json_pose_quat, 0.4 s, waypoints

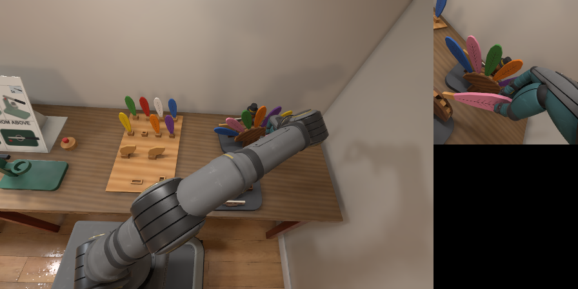R 405 -398 261, 0 -2 -100, 100 2 0, 2, tips 12 31 104, 19 45 106, 2 46 106. Base. Camera 48 -207 770, 53 -4 -85, 2 -100 6
{"arm": {"position": [0.405, -0.398, 0.261], "rotation": [0.004, 0.700, 0.715, -0.007], "gripper": 0.002, "thumb": [0.012, 0.031, 0.104], "index": [0.019, 0.045, 0.106], "middle": [0.002, 0.046, 0.106]}, "base": [0.000, 0.000, 0.000]}

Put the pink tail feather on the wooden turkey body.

{"arm": {"position": [0.390, -0.430, 0.242], "rotation": [-0.004, 0.700, 0.715, 0.003], "gripper": 0.000, "thumb": [0.012, 0.040, 0.101], "index": [0.018, 0.041, 0.104], "middle": [0.002, 0.043, 0.105]}}
